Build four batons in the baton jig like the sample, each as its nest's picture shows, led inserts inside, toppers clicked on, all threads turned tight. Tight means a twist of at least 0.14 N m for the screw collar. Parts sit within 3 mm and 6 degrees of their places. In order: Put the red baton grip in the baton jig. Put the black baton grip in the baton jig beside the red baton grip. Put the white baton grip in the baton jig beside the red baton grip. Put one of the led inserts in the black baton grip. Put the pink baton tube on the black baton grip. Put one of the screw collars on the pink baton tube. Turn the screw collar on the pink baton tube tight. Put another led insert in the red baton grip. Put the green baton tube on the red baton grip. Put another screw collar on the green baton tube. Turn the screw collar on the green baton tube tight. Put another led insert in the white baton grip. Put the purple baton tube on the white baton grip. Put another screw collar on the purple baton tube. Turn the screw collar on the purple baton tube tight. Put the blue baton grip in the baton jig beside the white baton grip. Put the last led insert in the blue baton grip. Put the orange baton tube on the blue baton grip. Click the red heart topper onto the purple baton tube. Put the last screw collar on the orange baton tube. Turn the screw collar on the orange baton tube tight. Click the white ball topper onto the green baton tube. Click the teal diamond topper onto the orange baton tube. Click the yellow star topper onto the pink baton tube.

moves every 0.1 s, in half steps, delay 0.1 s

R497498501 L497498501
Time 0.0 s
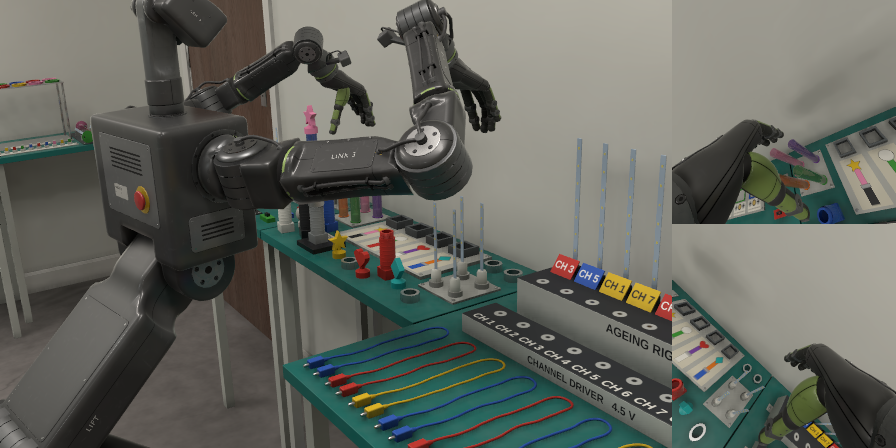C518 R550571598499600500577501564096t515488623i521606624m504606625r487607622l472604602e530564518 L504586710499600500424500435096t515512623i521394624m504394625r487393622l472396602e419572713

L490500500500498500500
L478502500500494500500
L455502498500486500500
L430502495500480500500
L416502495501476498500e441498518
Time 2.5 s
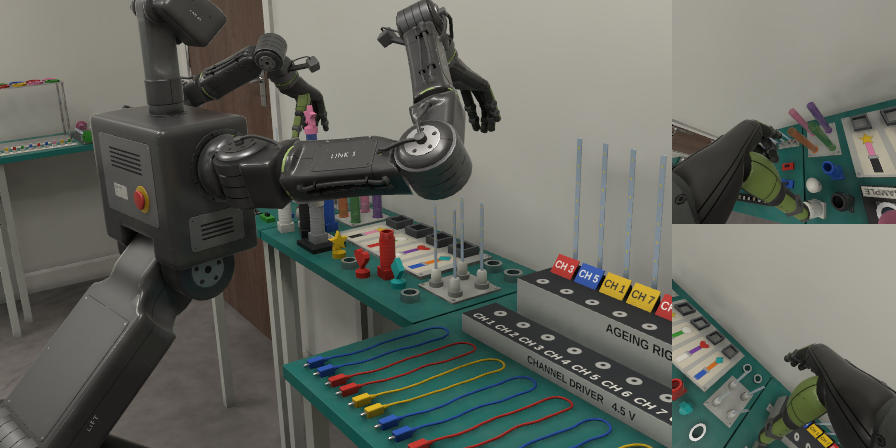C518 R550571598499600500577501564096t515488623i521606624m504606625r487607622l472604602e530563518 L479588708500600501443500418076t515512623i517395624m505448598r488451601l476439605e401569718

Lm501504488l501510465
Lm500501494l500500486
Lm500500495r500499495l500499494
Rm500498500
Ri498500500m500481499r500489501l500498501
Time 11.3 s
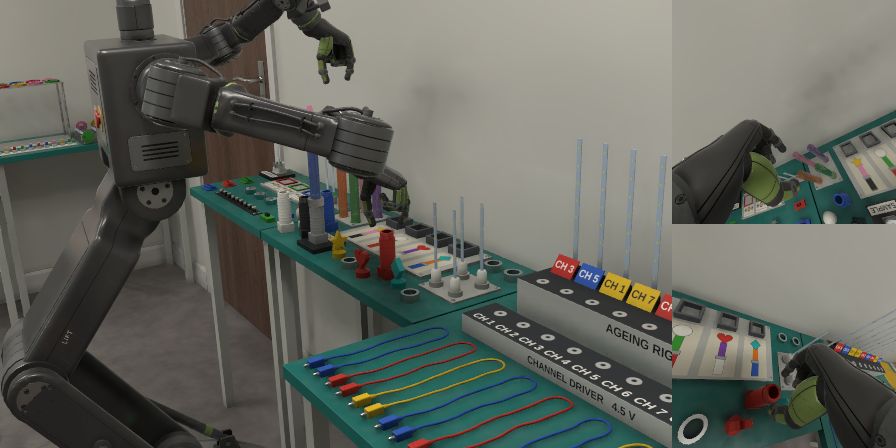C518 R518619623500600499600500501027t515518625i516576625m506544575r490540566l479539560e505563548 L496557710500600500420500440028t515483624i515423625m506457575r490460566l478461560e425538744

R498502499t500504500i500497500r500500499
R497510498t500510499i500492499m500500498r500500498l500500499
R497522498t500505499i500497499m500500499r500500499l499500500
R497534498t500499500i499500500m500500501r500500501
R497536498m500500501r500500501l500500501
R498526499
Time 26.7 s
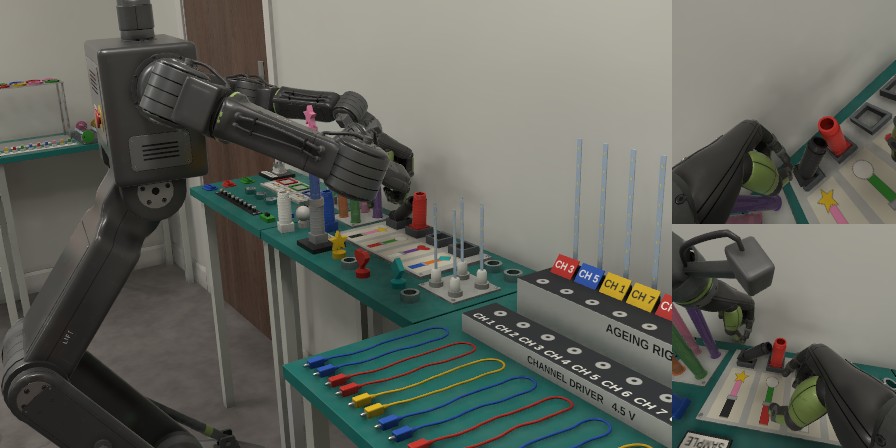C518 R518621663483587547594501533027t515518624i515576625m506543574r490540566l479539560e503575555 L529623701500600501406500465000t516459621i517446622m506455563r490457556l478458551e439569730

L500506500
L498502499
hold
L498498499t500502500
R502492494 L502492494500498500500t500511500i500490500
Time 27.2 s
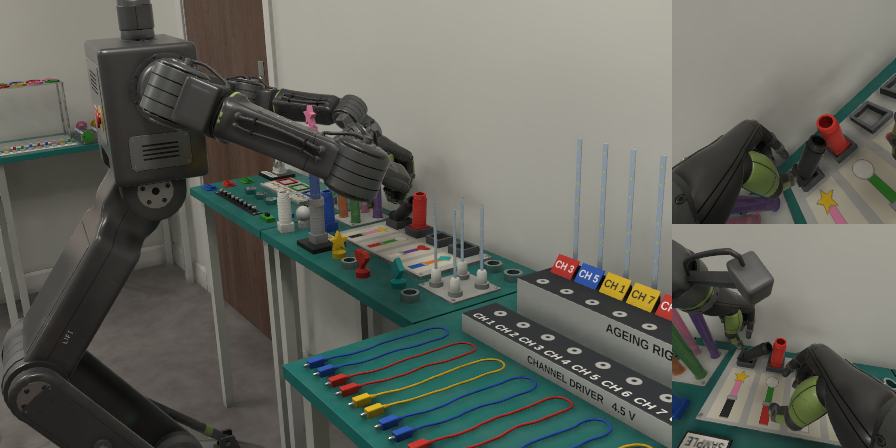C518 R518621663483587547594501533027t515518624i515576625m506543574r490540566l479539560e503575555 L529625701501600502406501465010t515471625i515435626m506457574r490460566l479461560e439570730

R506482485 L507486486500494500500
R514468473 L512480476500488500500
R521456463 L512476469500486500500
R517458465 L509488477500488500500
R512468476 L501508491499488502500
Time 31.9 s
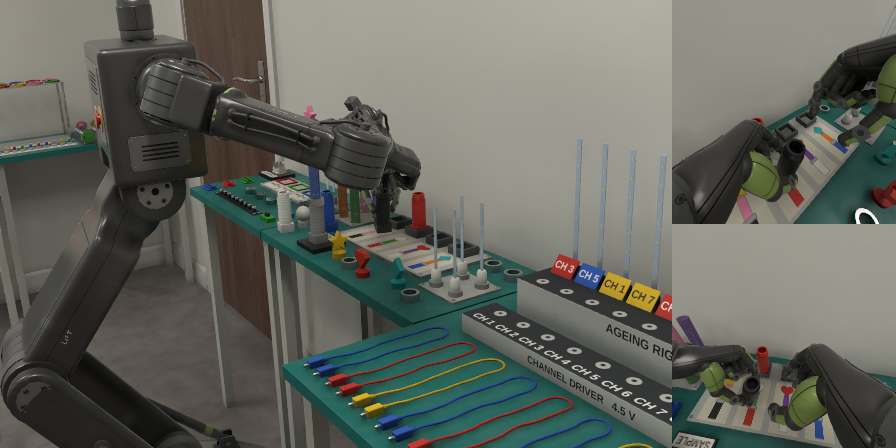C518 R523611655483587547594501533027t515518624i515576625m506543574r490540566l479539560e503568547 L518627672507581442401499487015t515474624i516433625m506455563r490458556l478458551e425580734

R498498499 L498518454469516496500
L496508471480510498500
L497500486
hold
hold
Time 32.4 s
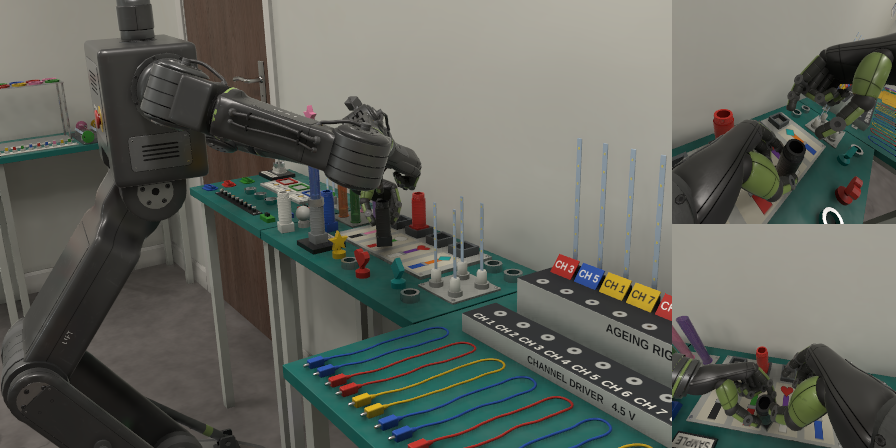C518 R523611655483587547594501533027t515518624i515576625m506543574r490540566l479539560e503568547 L518630660499564423400500501015t515474624i516433625m506455563r490458556l478458551e425589728

hold
L498502499
L498508499
L497510498
L497508498
L497506501
L499504502
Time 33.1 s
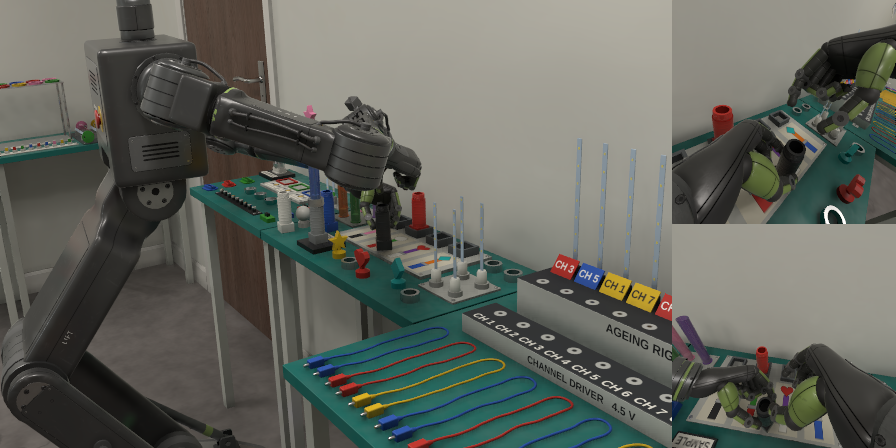C518 R523611655483587547594501533027t515518624i515576625m506543574r490540566l479539560e503568547 L518633660499564423400500501015t515474624i516433625m506455563r490458556l478458551e425590727

L498504499
hold
hold
hold
R498498499 Lt500489497i501511497
Lt500499500i500501500
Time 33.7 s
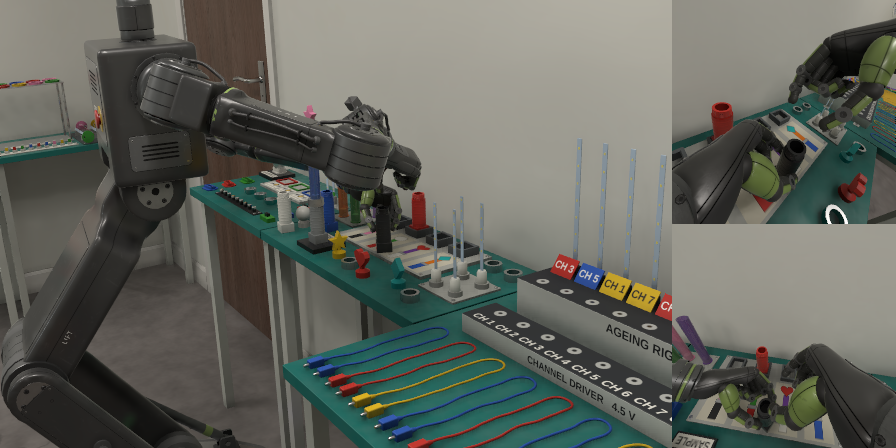C518 R523611655483587547594501533027t515518624i515576625m506543574r490540566l479539560e503568547 L518634660499564423400500501015t515474624i516433625m506455563r490458556l478458551e425591726

Lt500502500i500498500
L498496503t500504500i500496500
L497492515t500506500i500494500m500501502r500501502l500501501
L498484530503498499500t500502500i500498500m500501505r500500503l500502504
L497470549510492500500m500500506r500501504l500501503
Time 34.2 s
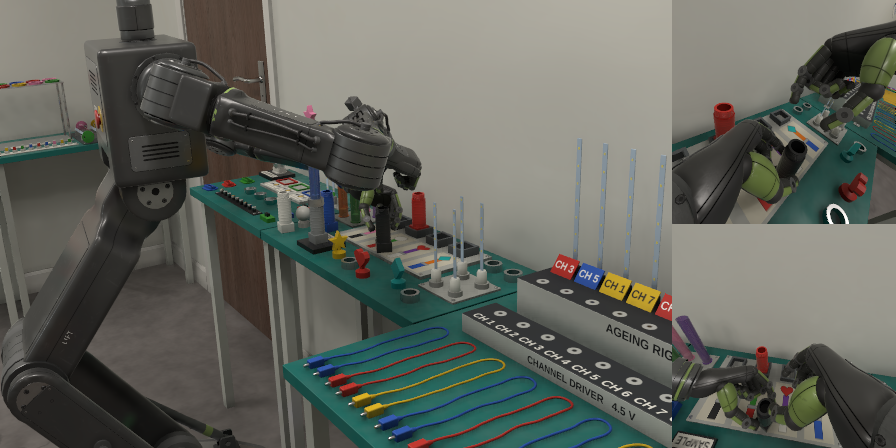C518 R523611655483587547594501533027t515518624i515576625m506543574r490540566l479539560e503568547 L518633661499564423400500501022t515478624i515428625m506455563r490458556l478458551e424591727

R496498499 L495454563517484500500m500500506r500503504l501501505
R494500501494506498500 L489442568522476503500m500500506r500501505
R491504503488510496500 L488434567527470504500m500501505r500500504l500500503
R487506508479516495500 L487428571531464507500r500499503l500500502
R482512512466528493500e521492583 L487424586536458511500r500500502l500500502
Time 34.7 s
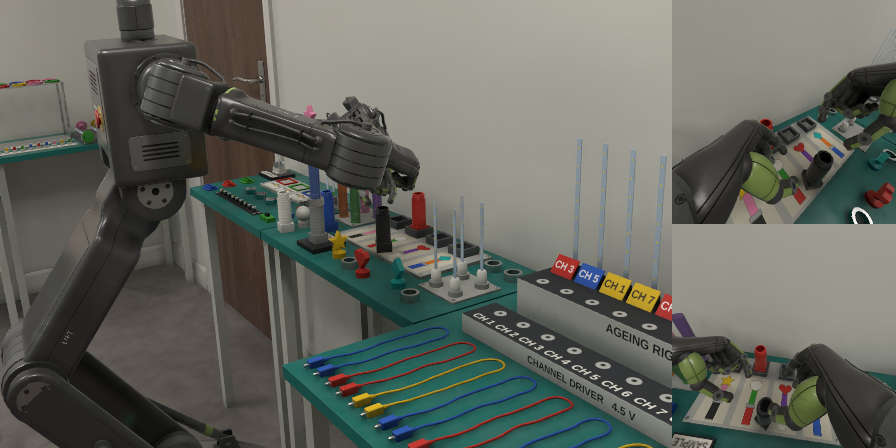C518 R523612655485589544596501530027t515518624i515576625m506543574r490540566l479539560e504568549 L516622678510576436401500483022t515479624i515428625m506456573r490460563l478460557e419578738

R479516517455538491500 L488422601540456513500
R479516517451542493500 L487430610539454517500
R480514515453538497500 L485442613537454521500r500500501l501501501
R483510510465528498500 L486454615534454524500
R489506505478516500500 L487468613532456527500e526460501
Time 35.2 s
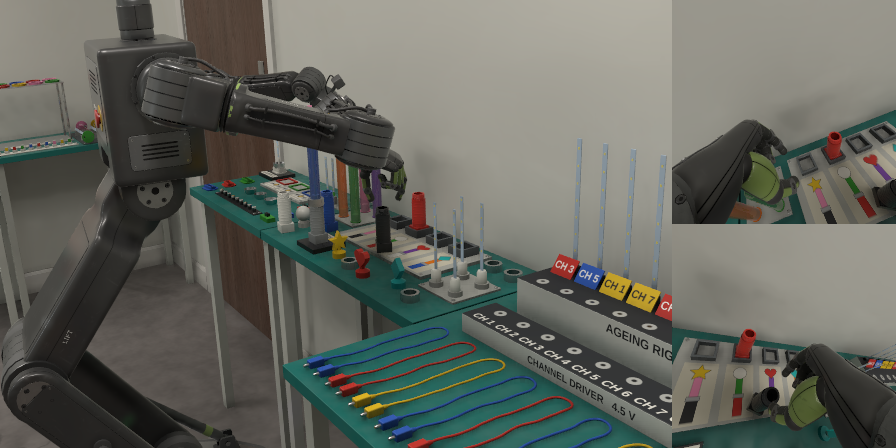C518 R519616657498599513600502501027t515518624i515576625m506543574r490540566l479539560e507567578 L514605704519593469415500448022t515479624i515428625m506457574r490460565l478460559e416566744

R496502499 L489484607528460529500e528466498
L491496591523466526500
R499498497500500500500 L494506561516476519500
L496508534509486511500
L496504512
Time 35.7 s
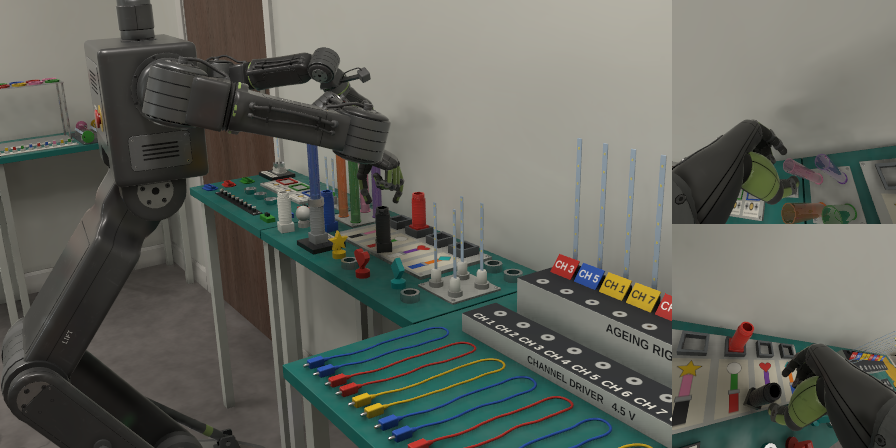C518 R517618658499600499600501490027t515518624i515576625m506543574r490540566l479539560e506567585 L510600734503600498439500421022t515479624i515428625m506457574r491460566l479461560e422559744

hold
L499498497
L499498497
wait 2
L501498496
R501498496
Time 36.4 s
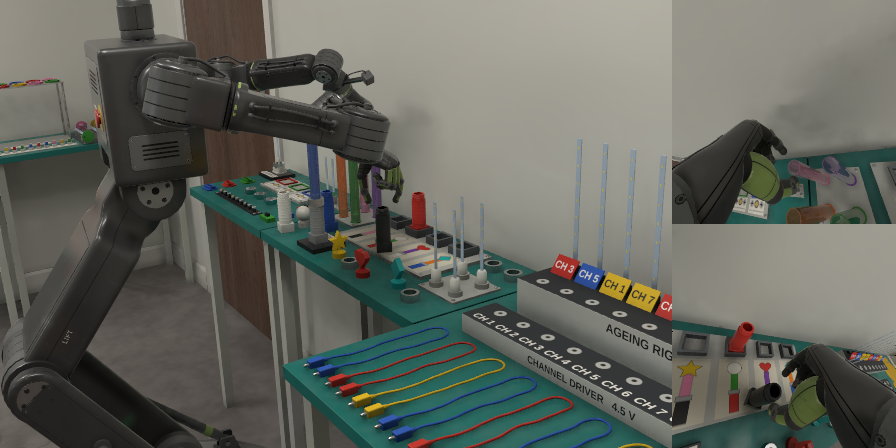C518 R517618658499600499600500490027t515518624i515576625m506543574r490540566l479539560e506567585 L510601737500600500442500419022t515479624i515428625m506457574r491460566l479461560e423559743

hold
hold
hold
R497506498500494500500t500501500i500499500
R496516499500488500500t501506500i501495500m500500499r500500499l500500499
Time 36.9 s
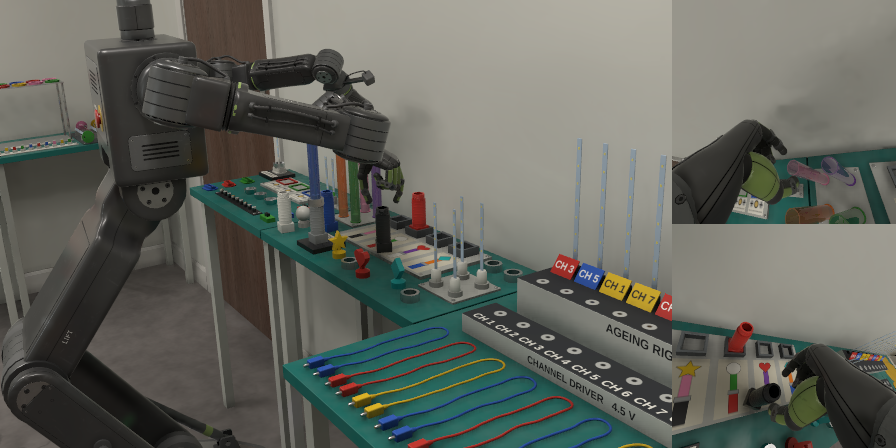C518 R518618658499600499600500491027t515518624i515576625m506543574r490540566l479539560e506567585 L510601737500600500442500419022t515479624i515428625m506457574r491460566l479461560e423559743

R497528498503490499500t500503500i500497500m500501500r500499500l500501500
R498534496503494499500t500505500i500495500r500500499l500500499
R498530496500498500500t500499500i500501500m500500501r500500501l500500501e497508501
R499520497t500506499i500494499m500500499r500500499l500500499
R498508499t500498500i500501500m500500501r500500501l500500501
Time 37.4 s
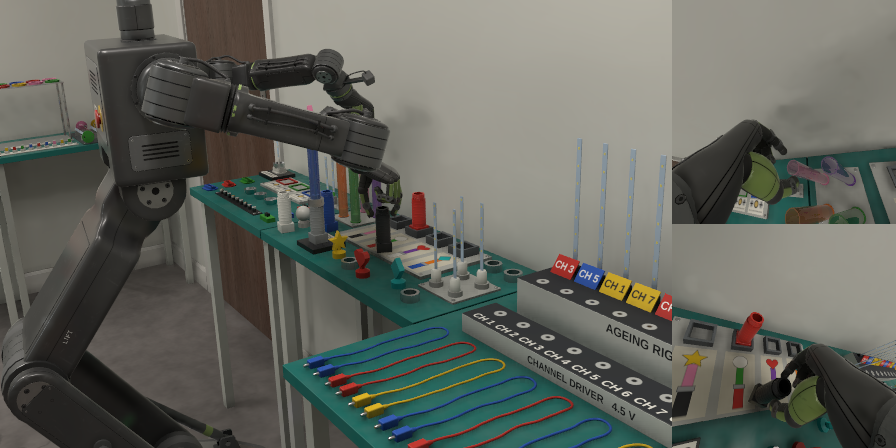C518 R517626658499600500600501497021t515522624i515572625m506544574r490540566l479539560e505570583 L510601737500600500442500419022t515479624i515428625m506457574r491460566l479461560e423559743

hold
Ri500503501m500500501
Rt500504500i500497500
R499498497
Ri500495500l500500499
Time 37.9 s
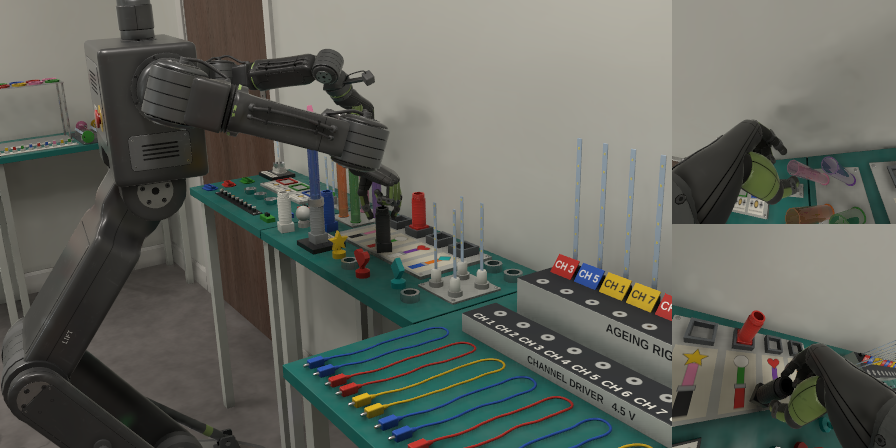C518 R517627658499600500600501497019t515523624i515571625m506544574r490540566l479539560e505570583 L510601737500600500442500419022t515479624i515428625m506457574r491460566l479461560e423559743

Rt500503500i500496500
Rt500502500i500498500
Rt501509498i501492498m500500498r500500498l501500498
Rt501515496i502486496m500500497r500500497l501500497
Rt501516496i502485496m500500497r500500497
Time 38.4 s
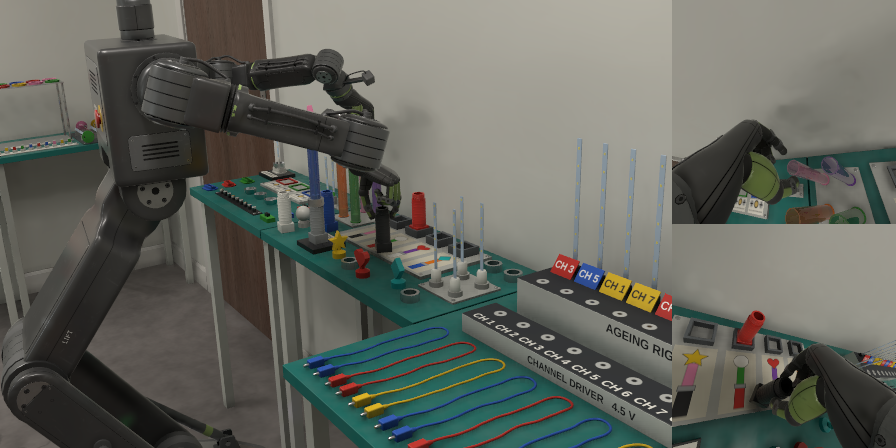C518 R517627658499600500600501497015t515526624i516568625m506544573r490540565l479539558e505570583 L510601737500600500442500419022t515479624i515428625m506457574r491460566l479461560e423559743

Rt501517496i502484496m500500497r500500497l501500497
Rm500500497r500500497
R498500499t502516496m500500497r500500497l500500498
Rm500500497r500500497l500500498
hold
R499500497m500500497r500501497l500501498
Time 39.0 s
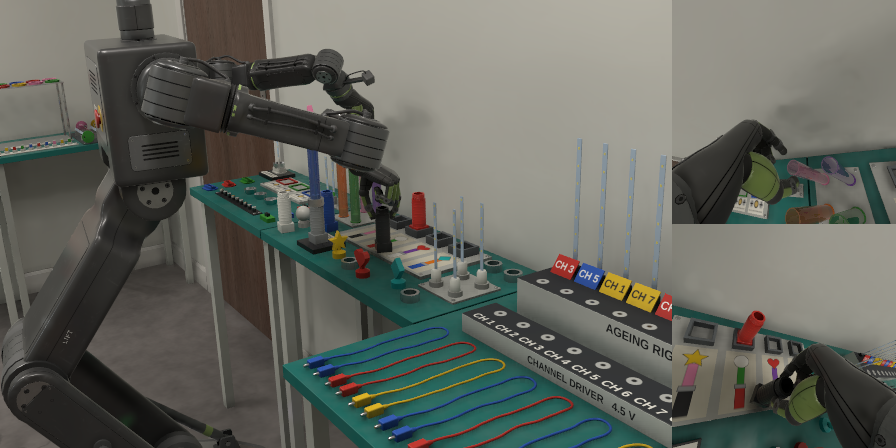C518 R517627658500600500600500497014t515527624i516568625m507544568r491540561l479539554e505570583 L510601737500600500442500419022t515479624i515428625m506457574r491460566l479461560e423559743

hold
R499496497m500500497
R499484497m500501498r499501499l500501499
R500464500500496500500
R505434513500488500500
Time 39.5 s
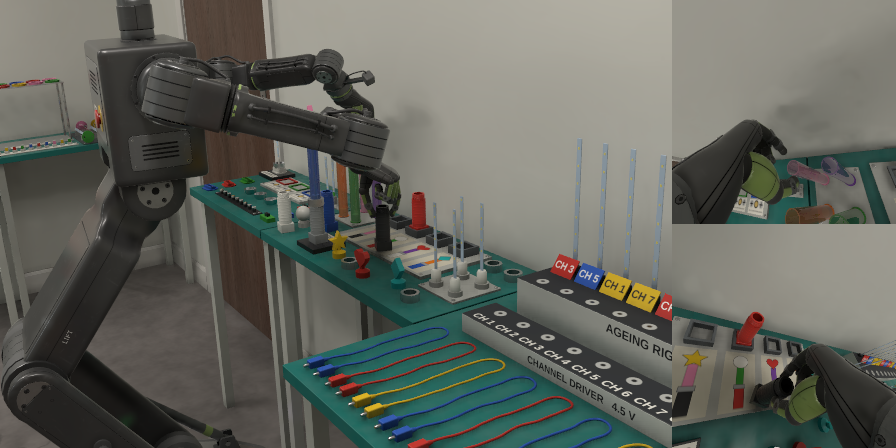C518 R517626658499600500600501497014t515527624i516568625m507544564r490541557l479540552e505570583 L510601737500600500442500419022t515479624i515428625m506457574r491460566l479461560e423559743

R514414532500480500500m500501499r500501499l500501499
R524424560500476500500e507450536
R529452584500476500500e496460558
R531492602500474500500
R531526614500474500500
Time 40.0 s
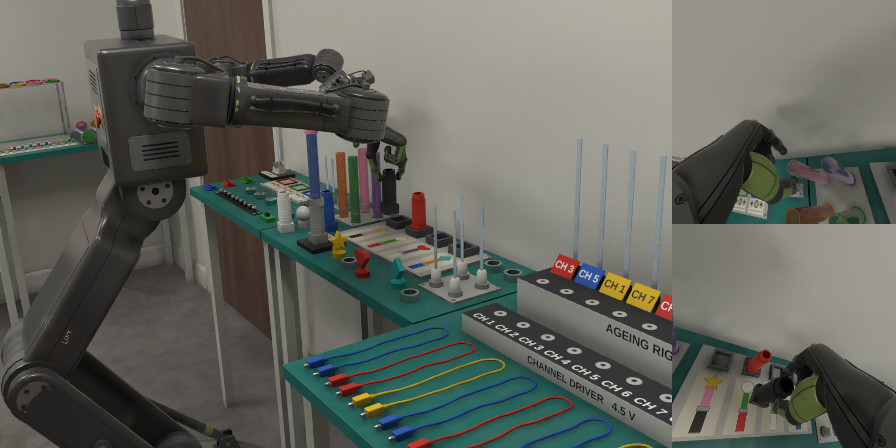C518 R523609674499600499599501517015t515527624i516568625m507545563r490542556l478542551e506559591 L510601737500600500442500419022t515479624i515428625m506457574r491460566l479461560e423559743

R525550608501476498500
R519554591503480499500
R512540564503486499500
R507520539501492498500
R503508517501496498500
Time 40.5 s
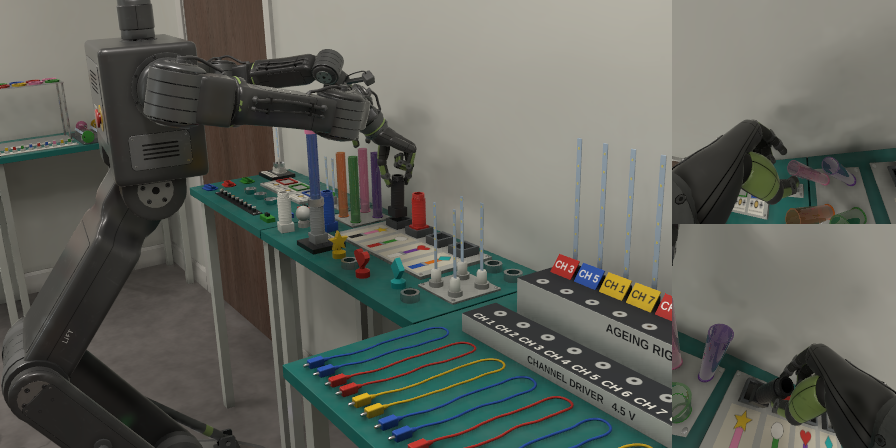C518 R529619697498600499594502534015t515527624i516568625m507545563r490542556l478542551e496562612 L510601737500600500442500419022t515479624i515428625m506457574r491460566l479461560e423559743

hold
hold
R498498496
R497498498501500498500
R497502498502500497500
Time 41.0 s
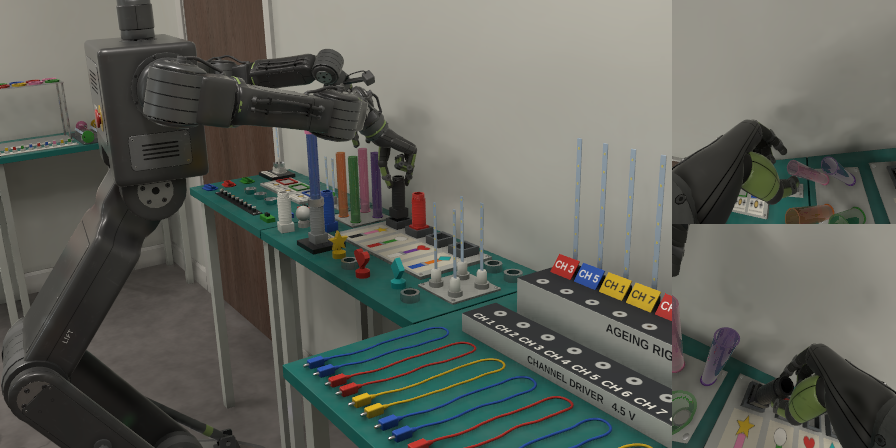C518 R529620700499600499593501535015t515527624i516568625m507545563r490542556l478542551e494563615 L510601737500600500442500419022t515479624i515428625m506457574r491460566l479461560e423559743

R498504499504498498500
R499506497
R499506497501500498500
R498508496
R497508498
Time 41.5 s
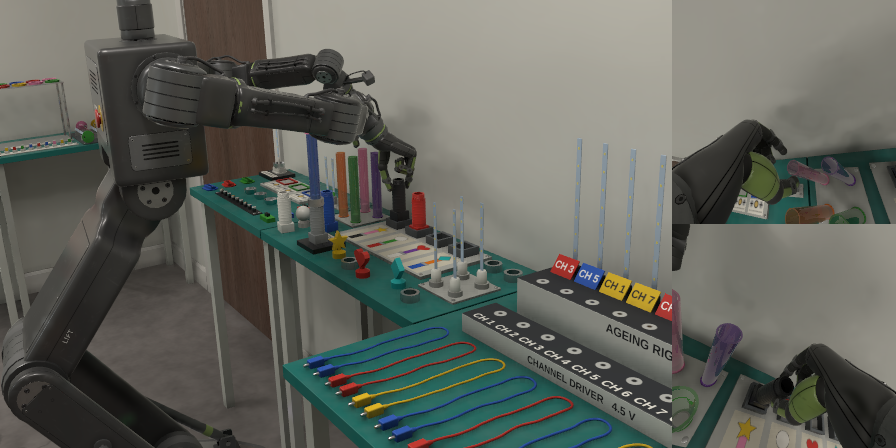C518 R529622700501600501593499536015t515527624i516568625m507545563r490542556l478542551e494564614 L510601737500600500442500419022t515479624i515428625m506457574r491460566l479461560e423559743

R498508496
R499508497t503516495r500501500
R499508497
R498506499
R499506497
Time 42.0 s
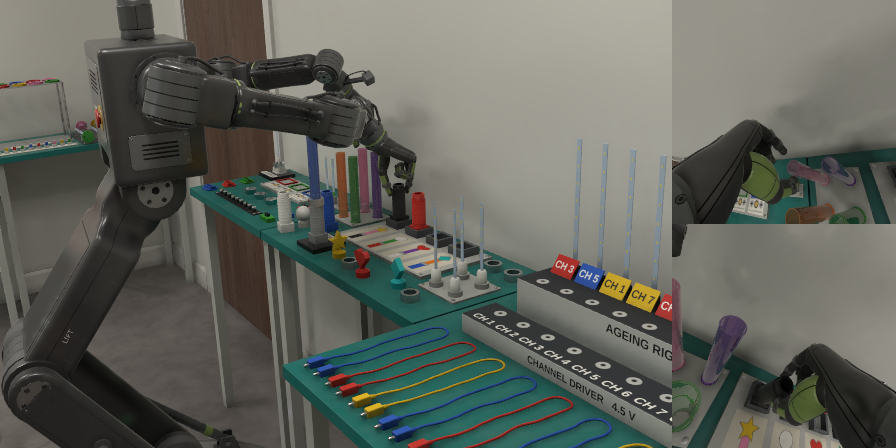C518 R529625700501600501593499536014t516527624i516568625m507545563r490543556l478542551e494566614 L510601737500600500442500419022t515479624i515428625m506457574r491460566l479461560e423559743

R498506496
hold
hold
hold
Rt501508498i501492498 L481496499495504494500
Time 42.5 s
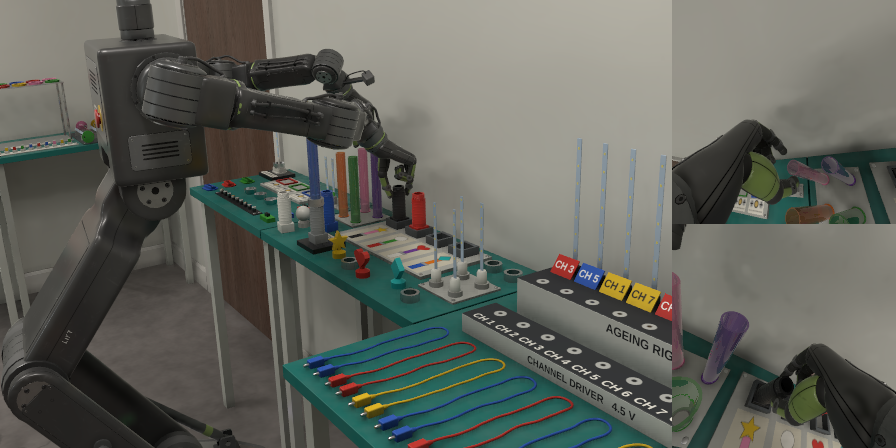C518 R529626700501600501593499536014t516527624i516568625m507545563r490543556l478542551e493566614 L510601737500600500442500419022t515479624i515428625m506457574r491460566l479461560e423559743

Rt501500500i500499500 L459494503489510485500
Rt500498500i500502500 L426496505479516474500
R498496496t500496500i500504500 L398498503471522465500
R498484496t500496500i500505500e504486501 L386498499465524463500
R498466496t501500500i500501500 L394498495465524466500
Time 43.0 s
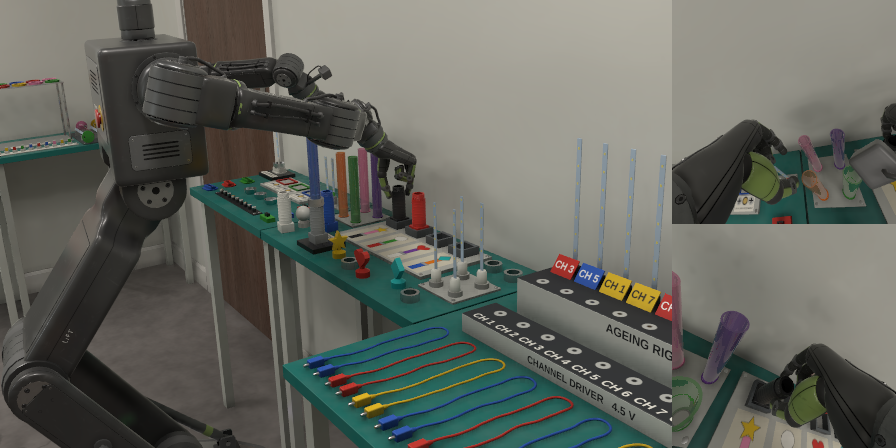C518 R529626700501600501593499536020t516524624i516571625m507545563r490543556l478542551e493567614 L493601737520596482431500427022t515479624i515428625m506457574r491460566l479461560e398558750

R495444497500496500500t500495500i500504500m500499505r500498504l500499501 L422498492473518476500
R487430498499490502500m500499506r500499504l500498505 L455496495481512485500
R463418504499482502500m500500506r500497504l500499504 L481496496
R430414510500476500500i499501500m500500506r500499505l501499506 L493498500497502498500
R403424513500472500500m500499505r500499505e508464498
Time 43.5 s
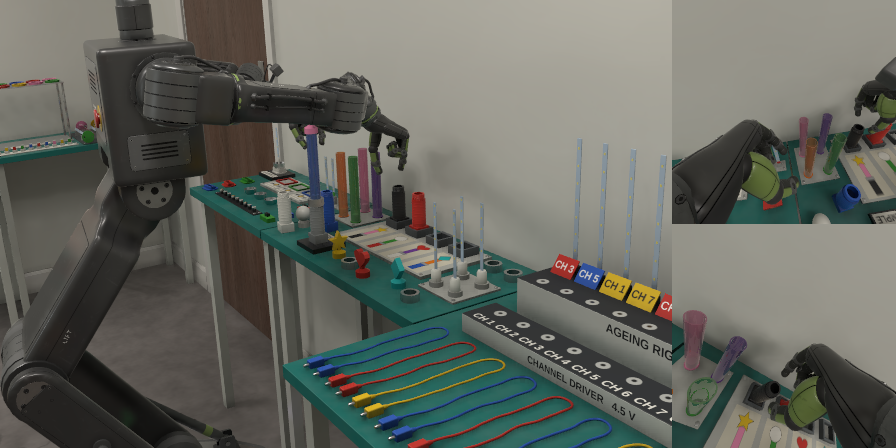C518 R523609701501600500589499545027t516518624i516576625m507545569r490540561l478540555e497559612 L479600736531587462423500436022t515479624i515428625m506457574r491460566l479461560e370547749

R389438513499470502500m500499504r500501503l501499503e502470504
R380458512499470502500r500500502l500500502e494482515
R376476511499472502500t499499501l500500501e488494521
R376498511499472502500l500500501e483504525
R377518509499470502500e479516527
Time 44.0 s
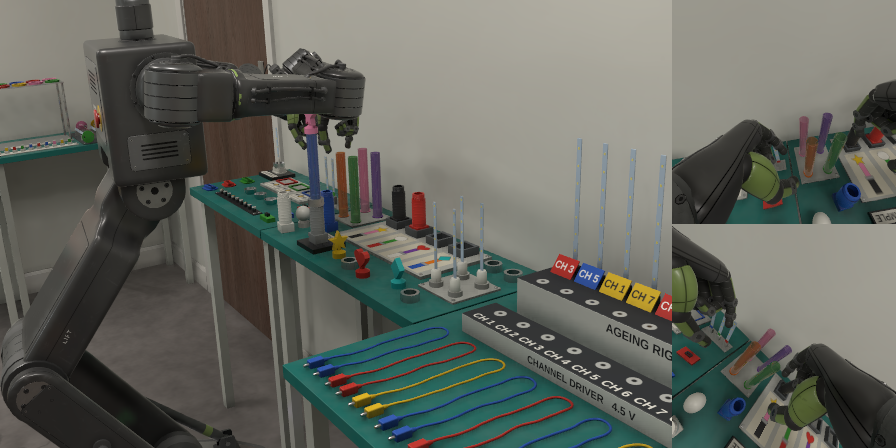C518 R492598705500600500574500567028t515517624i515576625m507544574r490540566l479539559e498553613 L478601736531587462423500436022t515479624i515428625m506457574r491460566l479461560e369547749

R384540509500470500500e475526529
R394560509500472500500e472538527
R415572507501474503500
R437574503501478503500e474562509
R463558501500484500500e477560501 L501498496
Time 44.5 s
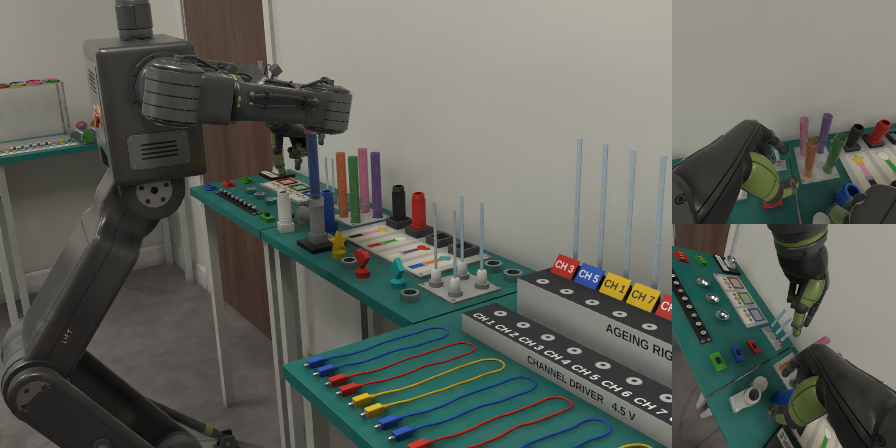C518 R464612707499600500554501584028t515517625i515576625m507544574r490540566l479539560e491561619 L478601736531587462423500436022t515479624i515428625m506457574r491460566l479461560e370547749

R481538499500490500500e483542500
R493516500e491522499
hold
hold
hold
